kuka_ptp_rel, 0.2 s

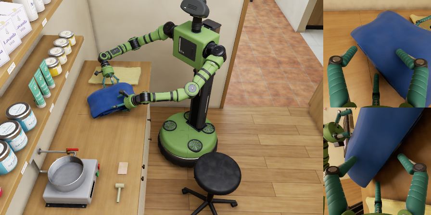R joints 46 48 -37 63 -66 73 -47, 586 -255 959, 28 80 -52, 73 -53 -43, 101. L joints 65 10 -63 53 -88 41 -8, 679 -74 973, 40 -75 -52, -59 -65 48, 99. Torso joints 760. Camera 1310 991 2153, -49 -51 -71, -73 69 1

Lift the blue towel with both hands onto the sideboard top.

R: PTP_REL {A1 -0.56, A2 -0.22, A3 0.06, A4 -0.27, A5 0.23, A6 -0.15, A7 -0.85}
R: GRIP(96.8)
L: PTP_REL {A1 -0.51, A2 -0.03, A3 0.10, A4 -0.24, A5 0.18, A6 -0.26, A7 -0.71}
L: GRIP(96.2)
